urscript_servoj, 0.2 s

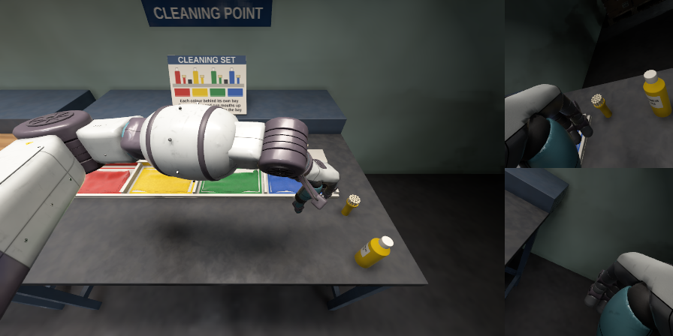R joints 135 118 -100 110 81 -64 4, 424 -747 259, 0 0 -100, 98 -20 0, 56, tips 22 20 153, 30 96 155, 6 96 154. L joints 103 25 -86 129 56 -69 48, 484 -162 214, 0 0 -100, -52 85 0, 63, tips 21 -17 153, 30 -100 154, 6 -100 154. Torso joints 474. Base. Head 0 46. Camera 200 0 637, 70 0 -72, 0 -100 0
servoj([2.3484, 2.0671, -1.7532, 1.9238, 1.4163, -1.1167, 0.0679]) # right
rq_move(136) # right
set_thumb([0.022, 0.020, 0.153]) # right
set_index([0.030, 0.096, 0.155]) # right
set_middle([0.006, 0.096, 0.154]) # right
servoj([1.8028, 0.4422, -1.5029, 2.2457, 0.9724, -1.2098, 0.8298]) # left
rq_move(120) # left
set_thumb([0.021, -0.017, 0.153]) # left
set_index([0.030, -0.100, 0.154]) # left
set_middle([0.006, -0.100, 0.154]) # left
set_torso([0.474])
set_base([0.000, 0.000, 0.0000])
set_head([-0.0008, 0.7986])

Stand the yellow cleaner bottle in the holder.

servoj([2.3489, 2.0677, -1.7535, 1.9235, 1.4175, -1.1157, 0.0670]) # right
set_index([0.030, 0.095, 0.155]) # right
servoj([1.8003, 0.3272, -1.5145, 2.2034, 0.9565, -1.2196, 0.8434]) # left
rq_move(116) # left
set_thumb([0.021, -0.015, 0.153]) # left
set_middle([0.006, -0.101, 0.154]) # left
set_head([0.0009, 0.7986])
